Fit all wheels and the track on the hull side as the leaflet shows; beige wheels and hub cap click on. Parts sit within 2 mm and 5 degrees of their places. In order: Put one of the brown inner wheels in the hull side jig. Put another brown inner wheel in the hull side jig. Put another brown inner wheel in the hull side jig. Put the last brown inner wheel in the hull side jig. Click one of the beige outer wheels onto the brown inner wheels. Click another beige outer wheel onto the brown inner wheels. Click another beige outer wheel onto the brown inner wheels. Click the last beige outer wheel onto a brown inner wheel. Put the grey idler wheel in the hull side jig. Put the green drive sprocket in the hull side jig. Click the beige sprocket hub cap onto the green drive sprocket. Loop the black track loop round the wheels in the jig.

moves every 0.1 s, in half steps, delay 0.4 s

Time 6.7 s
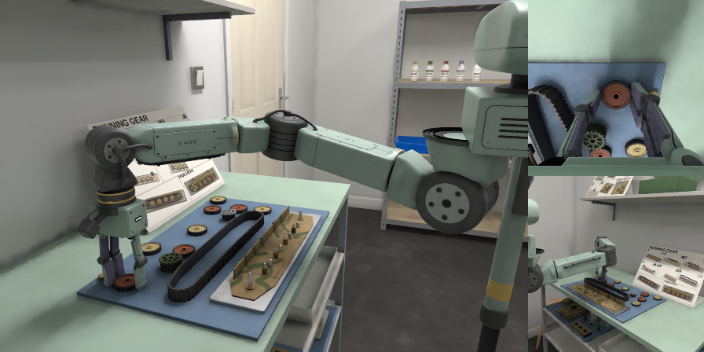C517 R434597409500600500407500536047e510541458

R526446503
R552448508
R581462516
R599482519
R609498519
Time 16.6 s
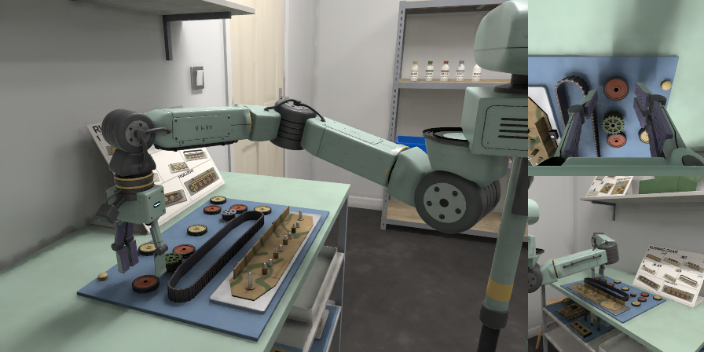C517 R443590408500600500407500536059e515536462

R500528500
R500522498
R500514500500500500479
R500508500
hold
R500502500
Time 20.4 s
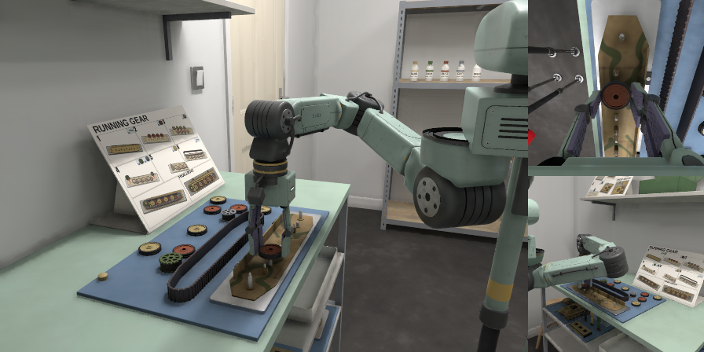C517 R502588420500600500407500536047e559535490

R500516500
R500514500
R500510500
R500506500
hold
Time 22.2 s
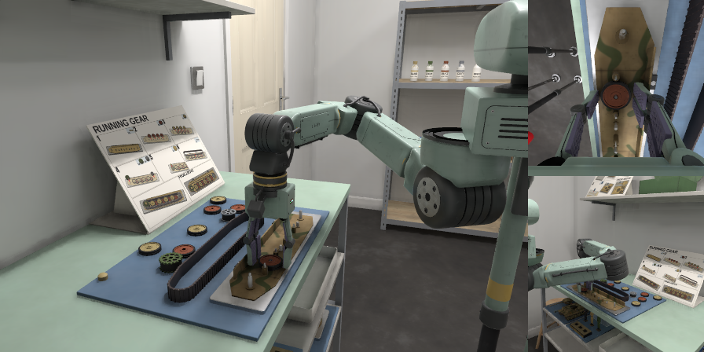C517 R501594420500600500407500536055e558537491

R447464522
R424478530
R412492534
R408498536
R406500538
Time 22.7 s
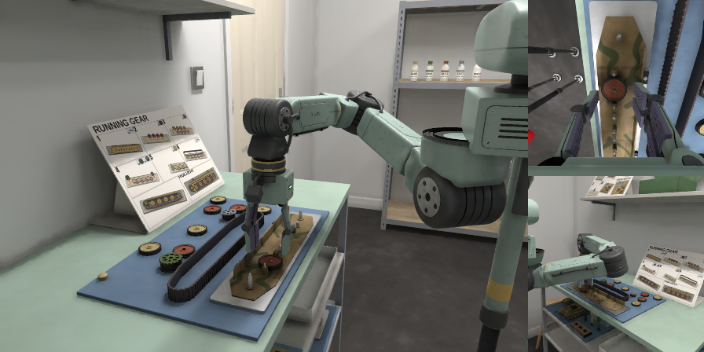C517 R498585422500600500407500536055e557533489

R406502536
R404504538
R410512536
R418520532
R443530521
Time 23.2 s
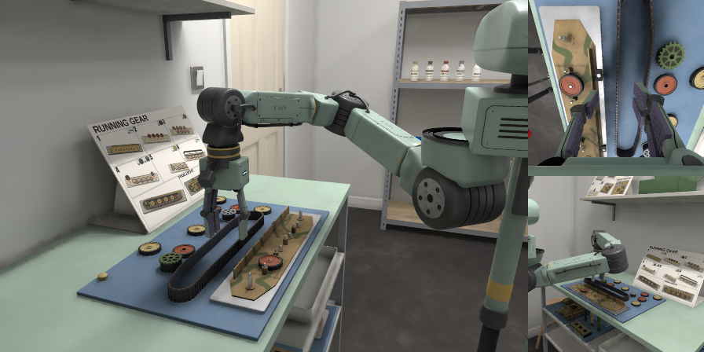C517 R475583431501600499407501536055e544534485

R467534512
R488524505
hold
hold
hold
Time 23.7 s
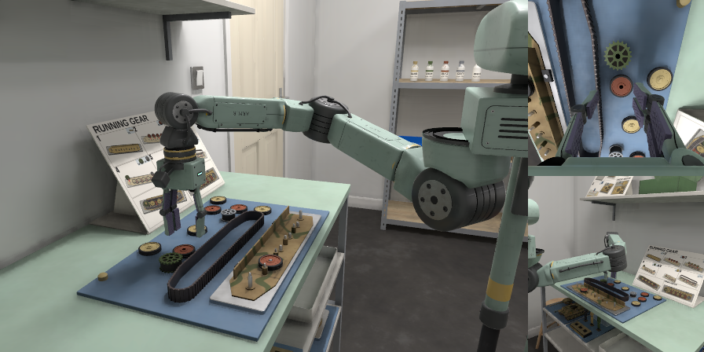C517 R455588439501600499407501536055e534538480

hold
R500512500
R500524498
R500530500
R500528500
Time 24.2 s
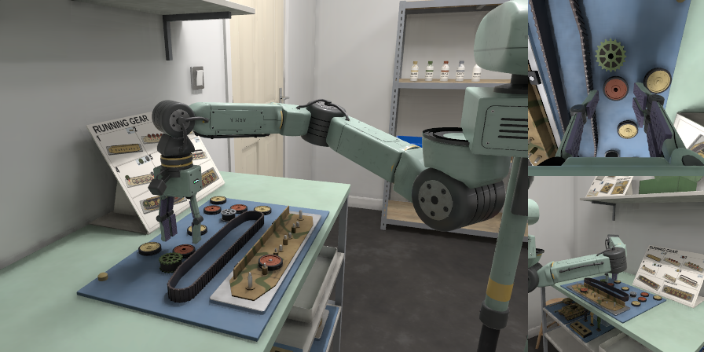C517 R454590439500600500407500536055e534538480

R502522500
R502516500500500500483
R500508500
R500504500
hold
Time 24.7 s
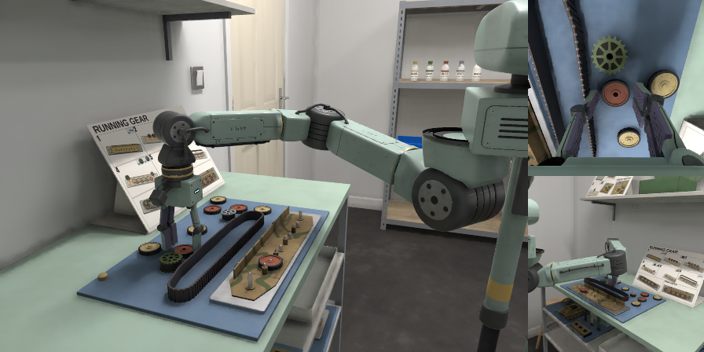C517 R455596439500600500407500536055e534541481

R500502500
hold
hold
hold
hold
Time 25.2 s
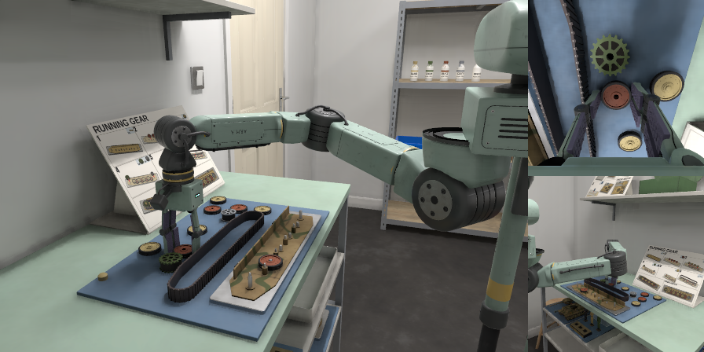C517 R455597439500600500407500536047e535542481

R500490500
R500478500
R500462500
R504454498
R524446497
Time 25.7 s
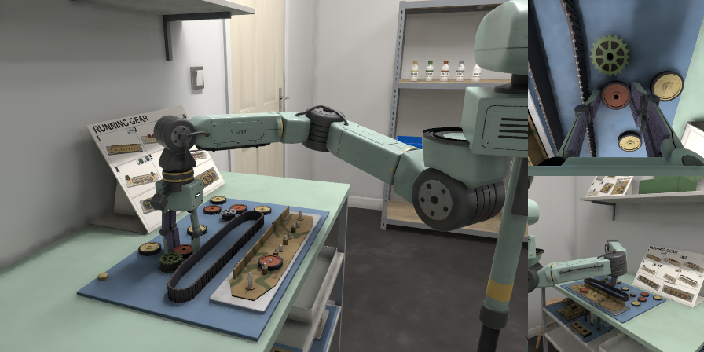C517 R455597439500600500407500537047e535542481

R548450498
R574466495
R592484494
R602496493
R602500493
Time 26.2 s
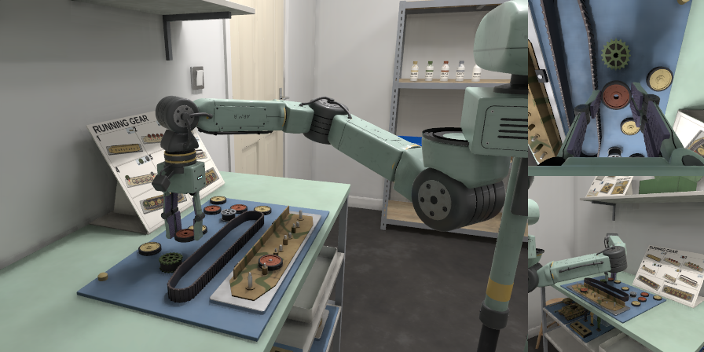C517 R460585439499600500407499536047e538536482

R602500493
R602500493e575508524
R602504493
R598510495
R576520496
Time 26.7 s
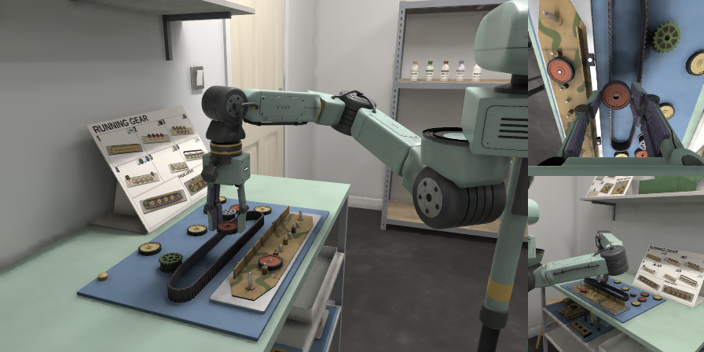C517 R485583437499600500407499536047e558534490

R548526496
R524524497
R508514498
R500506500
hold
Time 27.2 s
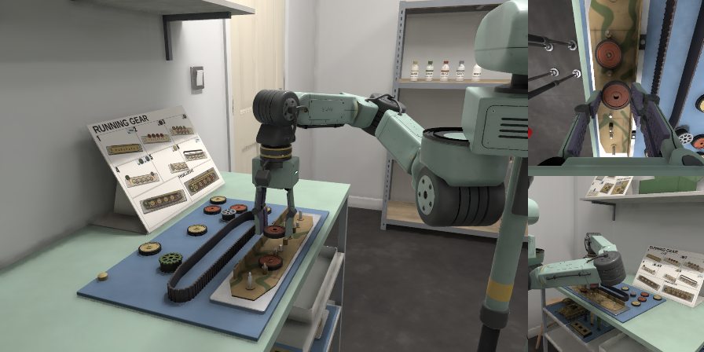C517 R506586436499600500407499536047e575537494

hold
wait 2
R500504502
R500510502
R500516502
R500518500
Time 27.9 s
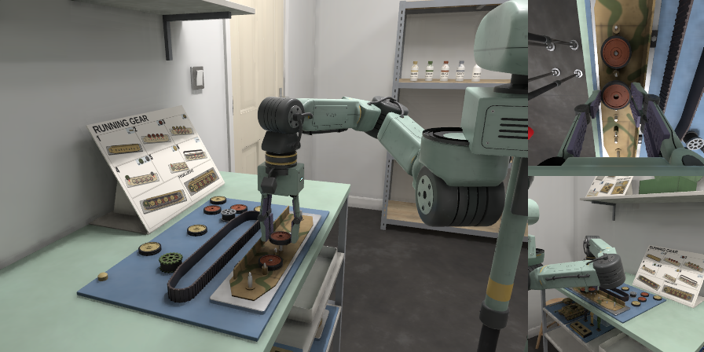C517 R507588435500600500407500536047e575538494

R500518500
R500516500
R500514500
R500512500
hold
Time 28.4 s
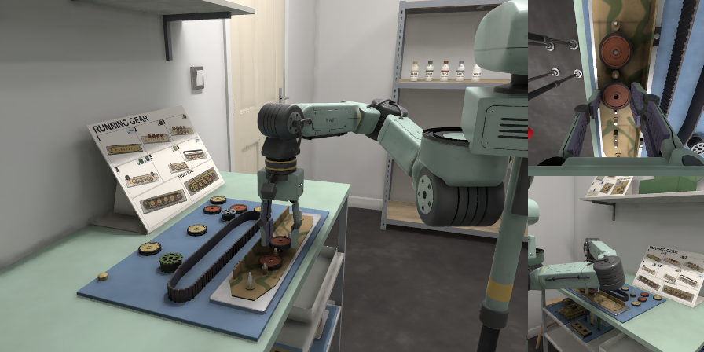C517 R507592436500600500407500536047e575540494

hold
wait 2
R500500500500500500510
R500500500500500500508
hold
hold
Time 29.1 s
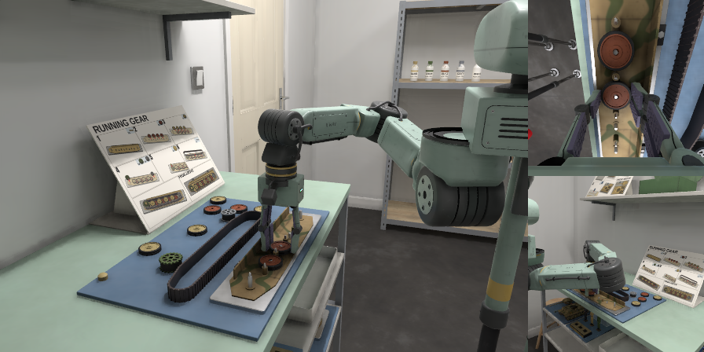C517 R507594436500600500407500536047e575541494

hold
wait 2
R500490500
R500480500
R500470500
R498464504500500500504
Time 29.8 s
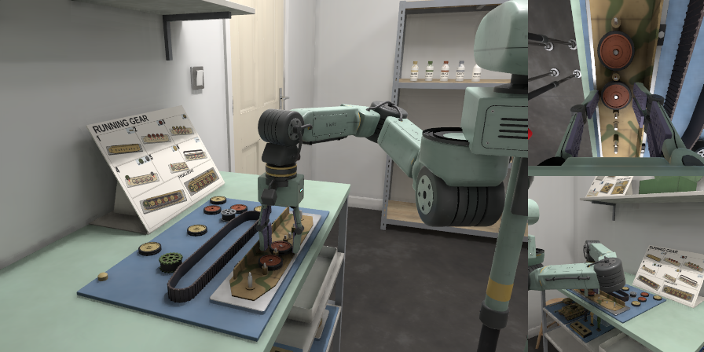C517 R507594436500600500407500536055e576541494

R481460525
R464464550
R449478572
R442492583e496492498
R438500587e494476494
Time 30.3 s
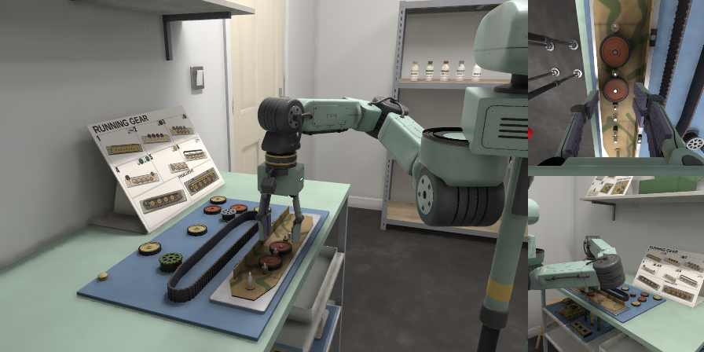C517 R506586438500600500407500536059e576538494

R436500589e484480493
R438500587
R438502587
R438500587
R438500587
